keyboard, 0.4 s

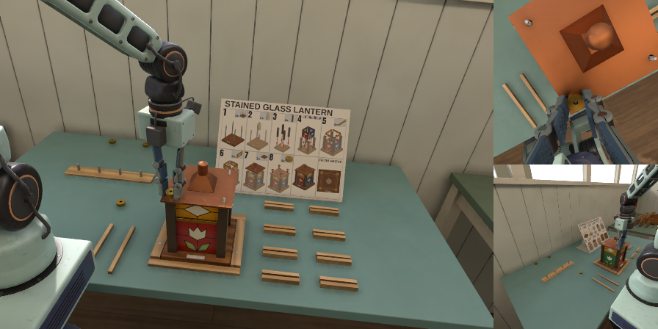R -134 447 627, 1 100 1, 95 -1 -32, 23. Base. Camera 657, 4 51 86, 100 -8 0

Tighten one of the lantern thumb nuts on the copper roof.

> z10
